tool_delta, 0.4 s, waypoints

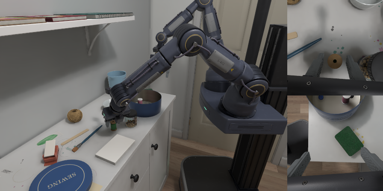R 85 382 1129, -11 95 -31, -94 0 34, 110. L -147 488 746, -27 85 45, 86 0 51, 48. Camera 527, 0 42 91, 100 1 0

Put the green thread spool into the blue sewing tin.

R500500500 L500500500500500500462
